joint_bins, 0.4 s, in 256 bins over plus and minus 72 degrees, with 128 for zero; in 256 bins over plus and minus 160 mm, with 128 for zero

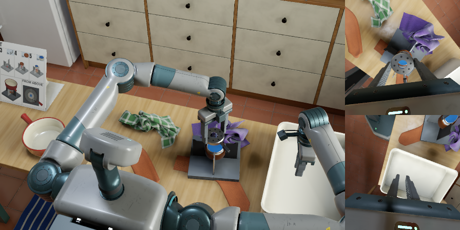R joints 126 82 -108 117 -78 104 -66, 434 -502 257, 0 0 -100, 98 20 0, 22. L joints 105 -7 -104 78 -72 79 133, 567 -167 169, -1 0 -100, 79 -61 -1, 80. Torso joints 672. Base. Camera -482 -419 1522, 61 25 -75, 32 -95 -5

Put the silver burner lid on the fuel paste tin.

128 128 128 128 128 128 128 43 127 127 127 127 127 127 131 140 128 128 128 128
